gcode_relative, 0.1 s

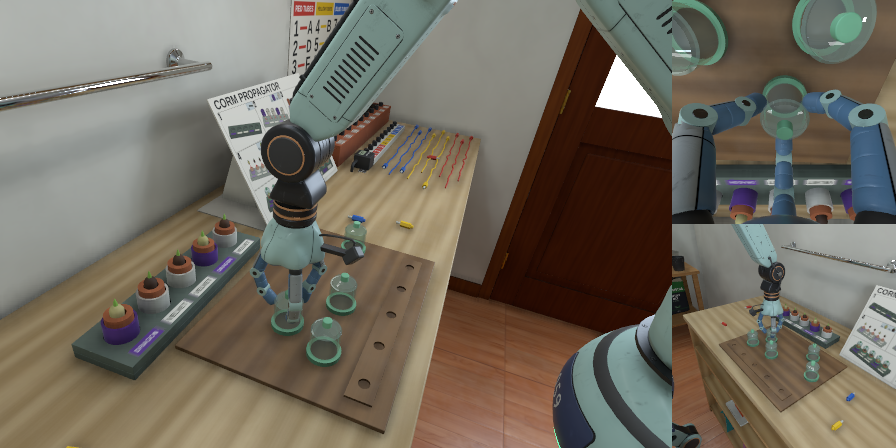R 480 3 55, -1 0 -100, 46 89 0, 40, tips 0 -27 146, 24 14 146, -25 14 146. Base. Camera 279 454 481, 26 -83 -49, -93 -35 11

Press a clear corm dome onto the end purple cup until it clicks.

G91 G1 X0.0 Y0.0 Z5.0 A0.0 B0.0 C0.0 S23.9
